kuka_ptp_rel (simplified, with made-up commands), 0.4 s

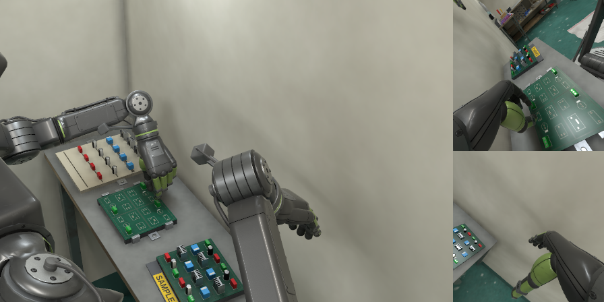R joints 65 67 -38 131 -111 98 -127, 411 -269 309, 0 0 -100, 100 0 0, 96, tips 15 -12 123, 21 106 124, 4 106 125, -13 107 122, -28 104 102. L joints 45 29 -34 67 80 -92 -81, 510 200 50, 0 0 -100, 16 99 0, 9, tips 15 -29 124, 15 -65 125, 6 -43 74, -10 -40 66, -22 -39 60. Torso joints 451. Base. Camera -88 -646 940, 57 57 -59, 73 -68 6

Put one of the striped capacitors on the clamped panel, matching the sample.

R: PTP_REL {A1 0.03, A2 -0.03, A3 0.00, A4 0.04, A5 0.00, A6 0.05, A7 0.04}
L: PTP_REL {A1 -0.38, A2 2.11, A3 1.56, A4 1.84, A5 0.63, A6 -0.24, A7 2.42}
L: GRIP(8.9)
L: SET_index({index_x 0.1, index_y 0.9, index_z 0.3})
